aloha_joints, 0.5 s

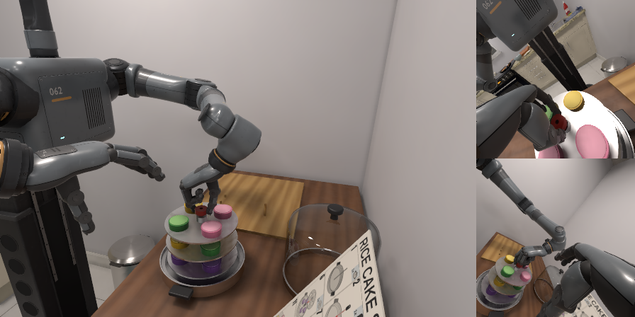R joints -8 46 35 130 109 -80 -34, 435 -290 332, 25 44 -86, 44 75 50, 96, tips 17 -13 122, 29 106 123, 6 107 125, -18 107 121. L joints 78 23 -70 78 115 -98 -102, 474 -49 177, 2 0 -100, 99 12 2, 12, tips 16 -26 123, 25 -65 124, 6 -44 64, -13 -42 57. Torso joints 763. Base. Camera 705 -627 544, -22 91 -35, 97 24 1
[1.365, 0.407, -1.216, 1.364, 2.013, -1.709, -1.777, 0.13, 0.016, -0.026, 0.123, 0.025, -0.065, 0.124, 0.006, -0.044, 0.064, -0.013, -0.042, 0.057, -0.131, 0.804, 0.617, 2.273, 1.905, -1.395, -0.597, 1.00, 0.017, -0.013, 0.122, 0.029, 0.106, 0.123, 0.006, 0.107, 0.125, -0.018, 0.107, 0.121, 0.763, 0.000, 0.000, 0.000]

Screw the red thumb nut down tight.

[1.385, 0.356, -1.225, 1.320, 1.995, -1.787, -1.881, 0.00, 0.018, -0.038, 0.119, 0.024, -0.052, 0.120, 0.006, -0.045, 0.064, -0.013, -0.043, 0.056, -0.132, 0.802, 0.619, 2.271, 1.907, -1.396, -0.599, 1.00, 0.017, -0.013, 0.122, 0.029, 0.106, 0.124, 0.006, 0.107, 0.125, -0.018, 0.107, 0.121, 0.763, 0.000, 0.000, 0.000]
